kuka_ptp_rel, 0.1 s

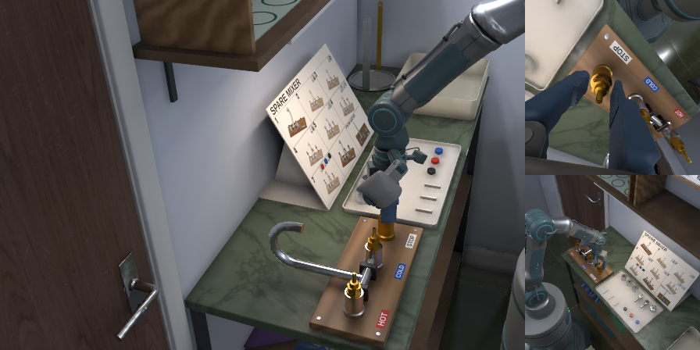R joints -29 16 123 5 42 -32, 391 214 88, -5 3 -100, -84 55 6, 38. Torso joints 142. Base. Camera -363 1015 924, 70 -45 -55, -58 -81 -8

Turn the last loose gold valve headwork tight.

PTP_REL {A1 0.09, A2 0.01, A3 0.17, A4 -0.97, A5 0.18, A6 -10.98}
